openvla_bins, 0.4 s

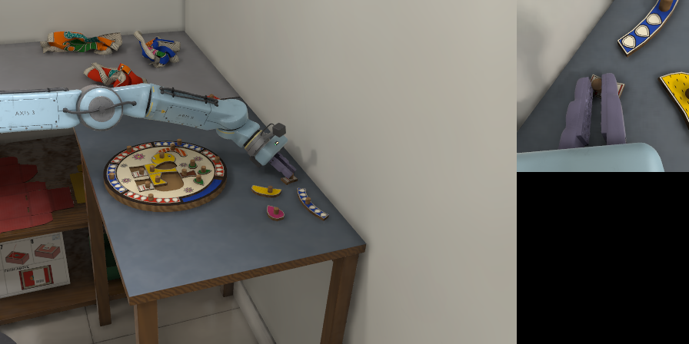R 73 0 1531, 73 68 -2, -44 45 -78, 11. Base. Camera 831, 6 -85 -53

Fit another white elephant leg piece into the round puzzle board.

115 105 114 128 129 129 0 128 128 128
